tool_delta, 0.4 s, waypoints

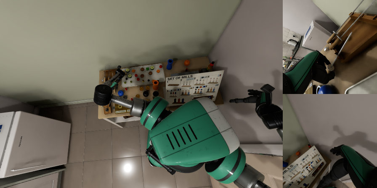R 432 631 217, -32 84 44, 90 13 42, 96, tips 15 -12 123, 21 106 124, 4 106 125, -13 107 122, -28 104 102. L -342 1053 473, 3 97 -24, 99 0 10, 9, tips 15 -30 124, 15 -64 125, 7 -43 73, -10 -40 65, -22 -40 58. Base. Camera 1070, -9 93 36, 100 9 0

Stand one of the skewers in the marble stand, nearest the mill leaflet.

R500500500t500500500 L498499494500496499499t500500500i500500500m500500500r500500500l501501501 B500500500
